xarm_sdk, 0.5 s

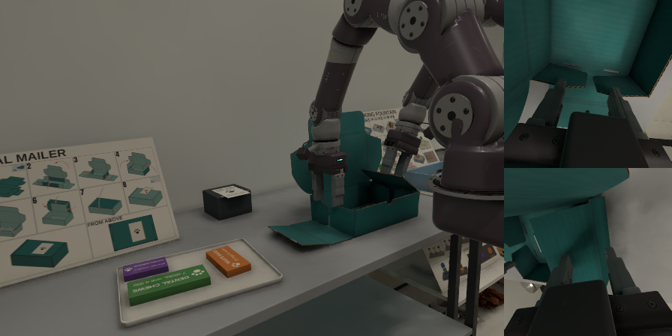R 444 -123 909, 8 37 -92, -2 -93 -38, 50. L 450 122 885, -1 0 -100, -100 3 1, 63. Base. Camera -199 715 1153, 85 -49 -20, -51 -86 -7
right.set_servo_cartesian([443.9, -123.0, 909.0, -157.8, -3.5, -2.9])
right.set_gripper_position(453)
left.set_servo_cartesian([450.1, 121.6, 884.7, 179.3, 0.1, -91.8])
left.set_gripper_position(566)
base.move(0.0, 0.0, 0.0)

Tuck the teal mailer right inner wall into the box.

right.set_servo_cartesian([443.2, -111.9, 866.6, -163.5, -5.6, -2.6])
right.set_gripper_position(452)
left.set_servo_cartesian([449.1, 122.0, 878.9, 179.0, 0.1, -91.8])
left.set_gripper_position(571)
base.move(-0.1, 0.1, 0.0)
